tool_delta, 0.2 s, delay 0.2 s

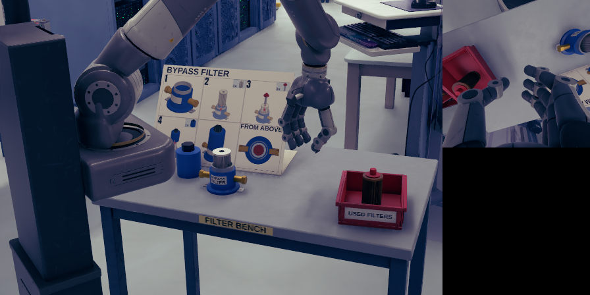R 199 601 1524, -6 100 6, -72 -8 68, 28, tips 0 -26 175, 30 24 178, 0 25 178, -30 24 178. Base. Camera 768, -1 37 93, 100 3 0

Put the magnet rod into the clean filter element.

R462406494501499500499t500500500i500500500m500500500r500500500 B500500500
